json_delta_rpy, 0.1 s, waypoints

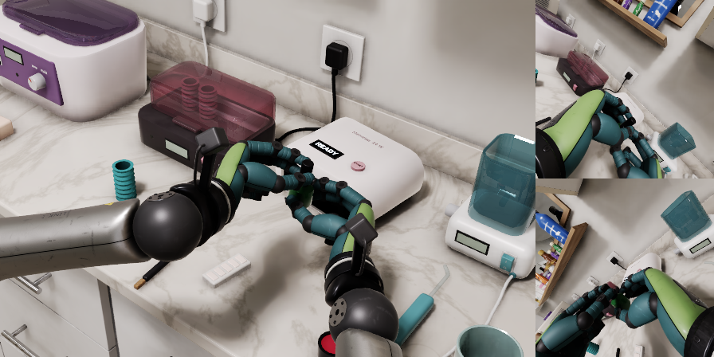R 627 78 141, 14 99 -7, 99 -14 0, 22, tips 16 27 124, 24 65 125, 6 64 125, -10 43 56, -22 42 51. L 625 87 177, 81 -50 -29, -53 -85 -4, 10, tips 16 -33 124, 24 -58 125, 6 -58 124, -10 -42 56, -22 -41 51. Camera 21 -349 709, 63 51 -59, 64 -77 2

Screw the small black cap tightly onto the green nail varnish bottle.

{"right": {"position": {"x": -0.3, "y": 0.5, "z": 0.4}, "rotation": {"roll": 0.0, "pitch": 0.0, "yaw": -0.2}, "grip": 0.08, "thumb": {"thumb_x": 2.1, "thumb_y": 26.0, "thumb_z": -9.5}, "index": {"index_x": -2.1, "index_y": -14.6, "index_z": -4.2}, "middle": {"middle_x": -0.3, "middle_y": -8.3, "middle_z": -3.2}, "ring": {"ring_x": -0.1, "ring_y": 0.2, "ring_z": -0.1}, "little": {"little_x": 0.6, "little_y": -0.4, "little_z": 0.3}}, "left": {"position": {"x": 3.3, "y": -0.6, "z": 0.2}, "rotation": {"roll": -1.6, "pitch": 2.2, "yaw": -25.1}, "grip": 0.00, "thumb": {"thumb_x": 2.2, "thumb_y": -29.0, "thumb_z": -12.3}, "index": {"index_x": -3.2, "index_y": 13.5, "index_z": -5.6}, "middle": {"middle_x": -0.1, "middle_y": 10.7, "middle_z": -5.1}, "ring": {"ring_x": 0.1, "ring_y": -1.8, "ring_z": -0.8}, "little": {"little_x": 0.9, "little_y": 1.3, "little_z": 1.0}}}
